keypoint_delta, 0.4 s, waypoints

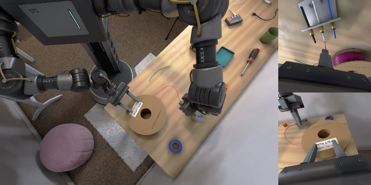R -70 637 154, 73 49 -47, -54 0 -84, 50. L 167 648 163, -23 95 21, -67 0 -74, 0. Camera 717, -7 94 33, 100 7 0

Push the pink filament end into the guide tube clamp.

R500501500499503500499502500 L508506501501504476499504488
